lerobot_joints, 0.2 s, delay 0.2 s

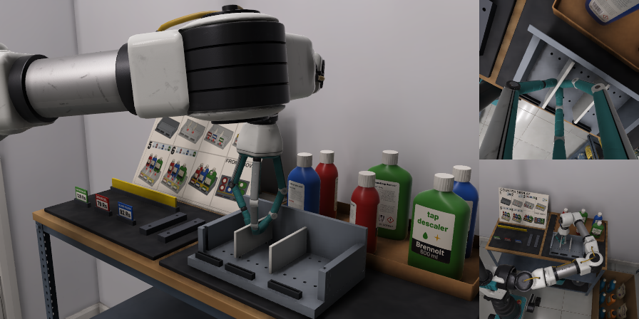R joints 116 67 -113 98 -81 83 -64, 517 -333 878, 0 4 -100, 5 -100 -4, 1, tips 0 -10 199, 3 4 199, -5 4 198. Torso joints 267. Base. Camera -121 -872 1232, 72 65 -26, 67 -74 0
{"j1.pos": 115.7, "j2.pos": 67.1, "j3.pos": -112.7, "j4.pos": 98.5, "j5.pos": -81.4, "j6.pos": 83.3, "j7.pos": -63.8, "grip.pos": 1, "thumb_x.pos": 0.0, "thumb_y.pos": -10.0, "thumb_z.pos": 198.5, "index_x.pos": 3.0, "index_y.pos": 3.6, "index_z.pos": 198.8, "middle_x.pos": -5.2, "middle_y.pos": 3.6, "middle_z.pos": 198.2, "t1.pos": 267.2, "forward.pos": 0.0, "left.pos": 0.0, "turn_left.pos": 0.0}

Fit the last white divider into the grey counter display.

{"j1.pos": 115.0, "j2.pos": 67.0, "j3.pos": -112.8, "j4.pos": 98.5, "j5.pos": -81.8, "j6.pos": 82.6, "j7.pos": -63.7, "grip.pos": 7, "thumb_x.pos": 0.0, "thumb_y.pos": 5.4, "thumb_z.pos": 192.6, "index_x.pos": -14.8, "index_y.pos": -8.6, "index_z.pos": 188.8, "middle_x.pos": 12.1, "middle_y.pos": -7.4, "middle_z.pos": 190.0, "t1.pos": 267.2, "forward.pos": 0.0, "left.pos": 0.0, "turn_left.pos": 0.0}
